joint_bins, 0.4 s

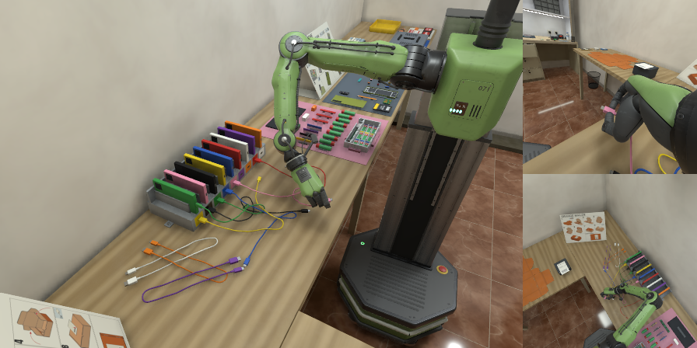R joints -45 101 107 28 94, 385 -291 87, -11 47 -88, 82 54 18, 1, tips 19 36 105, 19 58 107, 6 46 62, -10 43 56. Torso joints 667. Base. Camera 1108 -134 789, -69 -35 -63, -44 90 -2

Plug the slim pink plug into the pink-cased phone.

117 133 107 178 77 1 128 128 128 128 128 128 128 128 128 128 128 128 128 128 128 128
